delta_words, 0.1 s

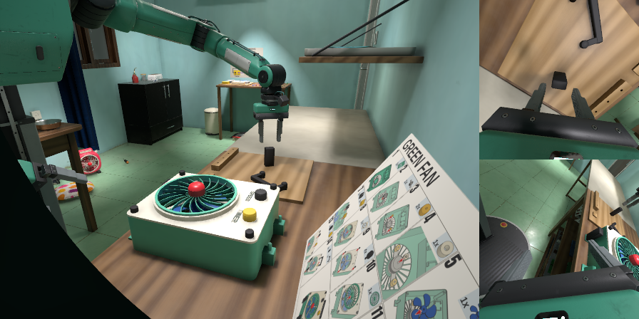R -398 290 523, 36 57 74, 79 -61 9, 110. L 104 277 891, 1 100 -1, -99 1 -13, 50. Base. Camera 1153, 0 37 93, 100 1 0

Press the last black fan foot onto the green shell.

R right 0 L right 0 tipaway 0 B500500500
